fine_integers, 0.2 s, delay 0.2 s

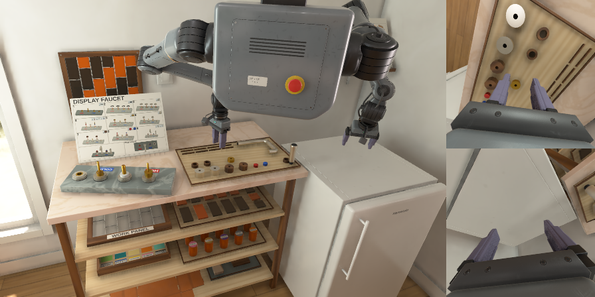R 389 -359 189, 47 0 -88, 0 100 0, 94. L 332 230 126, 0 0 -100, 67 75 0, 44. Base. Camera -861 -42 766, 86 18 -48, 23 -97 4
38950,-35877,18853,60,26546,10,9400,33203,23047,12607,-11189,-29354,24,4394,0,0,0

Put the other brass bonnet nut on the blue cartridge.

38935,-35866,18850,57,26549,23,9400,37841,18284,7566,-12376,-28841,15,4394,-5,9,0
